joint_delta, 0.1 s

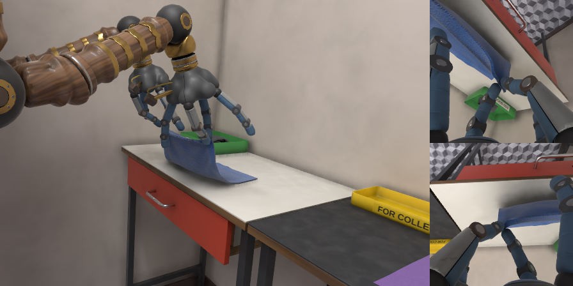R joints 8 -2 -29 120 -9 -96 -24, 576 -95 945, 39 -1 -92, 69 66 29, 1, tips 0 -6 179, 115 0 177, -1 14 179, -116 0 177. L joints -26 -4 15 122 -3 -96 10, 582 169 946, 39 0 -92, -92 1 -39, 0, tips 0 10 179, 124 0 174, 4 -10 178, -116 0 177. Torso joints 522. Base. Camera 94 -779 1096, 59 79 -19, 81 -58 8

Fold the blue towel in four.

R499477503498499494496499t500525482i501500500m501466476r500500500 L499474494500509500512500t500477484i505500496m496532476r500500500 B500500500
